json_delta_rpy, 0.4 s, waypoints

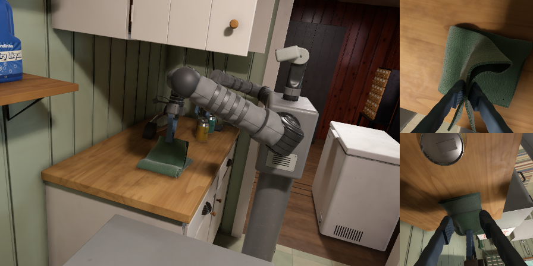R 424 -271 197, 10 68 -73, -99 14 0, 46. L 489 52 137, 1 16 -99, 0 -99 -16, 4. Camera 140 1185 579, 18 -93 -32, -96 -23 14

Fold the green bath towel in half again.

{"right": {"position": {"x": -0.9, "y": -2.7, "z": -0.2}, "rotation": {"roll": -0.1, "pitch": 0.0, "yaw": 0.1}}, "left": {"position": {"x": -0.3, "y": 9.6, "z": 11.1}, "rotation": {"roll": -2.2, "pitch": 0.4, "yaw": 0.0}, "grip": 0.00}}
